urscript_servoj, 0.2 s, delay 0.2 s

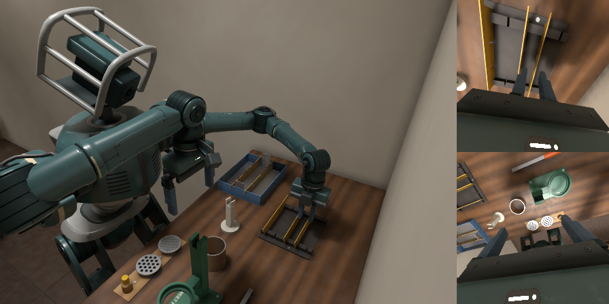R joints 123 19 -87 99 -57 98 -97, 352 -18 307, 0 0 -100, 0 -100 0, 110. L joints 84 56 -85 88 -93 90 127, 503 329 73, -1 -1 -100, 100 8 -1, 24. Torso joints 324. Base. Camera 739 -400 741, -51 69 -51, 80 60 1
servoj([2.1447, 0.3294, -1.5151, 1.7278, -0.9919, 1.7094, -1.6855]) # right
rq_move(0) # right
servoj([1.4640, 0.9713, -1.4756, 1.5374, -1.6210, 1.5788, 2.2188]) # left
rq_move(200) # left
set_torso([0.324])
set_base([0.000, 0.000, 0.0000])

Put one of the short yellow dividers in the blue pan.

servoj([1.4519, 0.9665, -1.4811, 1.5316, -1.6318, 1.5641, 2.2184]) # left
set_base([0.000, 0.000, -0.0001])
